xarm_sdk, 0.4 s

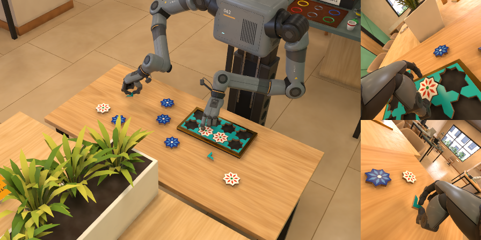R 432 -384 56, -1 -2 -100, 47 -88 1, 0, tips 16 36 107, 25 56 109, 6 44 66, -13 41 59. L 384 38 57, 0 0 -100, -95 -30 0, 39, tips 17 -8 116, 27 -84 117, 6 -44 75, -13 -40 66. Base. Camera 1612 747 1364, -60 -43 -67, -60 80 3
right.set_servo_cartesian([431.8, -383.9, 56.1, 179.4, 0.8, 27.9])
right.set_gripper_position(0)
right.move_thumb(16.5, 35.7, 107.4)
right.move_index(24.7, 55.6, 109.1)
right.move_middle(5.6, 43.9, 66.1)
right.move_ring(-13.4, 41.4, 59.4)
left.set_servo_cartesian([384.3, 37.8, 57.1, -180.0, -0.2, -72.7])
left.set_gripper_position(346)
left.move_thumb(16.8, -8.5, 116.3)
left.move_index(27.2, -84.3, 117.3)
left.move_middle(5.6, -43.9, 74.8)
left.move_ring(-13.1, -40.4, 66.3)
base.move(0.0, 0.0, 0.0)

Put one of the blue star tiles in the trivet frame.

right.set_servo_cartesian([425.3, -334.9, 55.2, 179.5, 0.6, 57.1])
right.set_gripper_position(5)
right.move_thumb(18.7, 45.6, 103.4)
right.move_index(23.7, 46.6, 104.1)
right.move_middle(5.6, 44.8, 63.0)
right.move_ring(-13.5, 43.1, 56.2)
left.set_servo_cartesian([446.1, 4.8, 57.4, -179.8, -0.2, -71.3])
left.set_gripper_position(344)
left.move_thumb(16.9, -9.1, 116.0)
left.move_index(27.0, -84.2, 117.4)
left.move_middle(5.6, -43.9, 75.0)
left.move_ring(-13.3, -40.2, 66.0)
